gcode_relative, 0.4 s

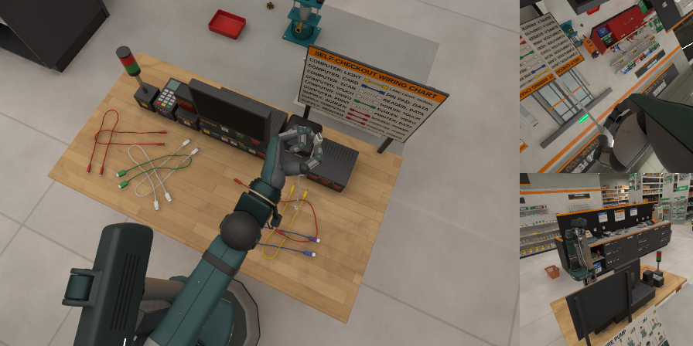R 182 582 1517, 70 68 20, -70 72 1, 5, tips 17 31 108, 19 57 109, 6 45 62. Base. Camera 189 276 2088, -14 32 -94, 91 40 0

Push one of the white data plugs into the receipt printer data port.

G91 G1 X0.0 Y0.0 Z0.0 A0.0 B0.0 C0.0 S0.0
